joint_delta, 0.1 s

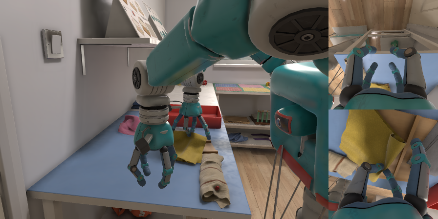R joints 137 46 -139 117 128 -39 173, 413 -187 68, 0 1 -100, -42 -91 -1, 0, tips 0 -7 121, 76 0 122, 0 7 120, -75 0 122. L joints 118 58 -110 101 -65 67 98, 483 208 110, 0 0 -100, 74 67 0, 44, tips 0 29 123, 29 0 123, 0 -29 123, -28 0 123. Torso joints 296. Base. Camera 405 646 371, 12 -96 -24, -99 -13 0

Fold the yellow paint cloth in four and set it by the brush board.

R502516496520480503474500t500516489i500500500m500477482r500500500 L500500500500500500500501i500500500m500500500r500500500 B500500500
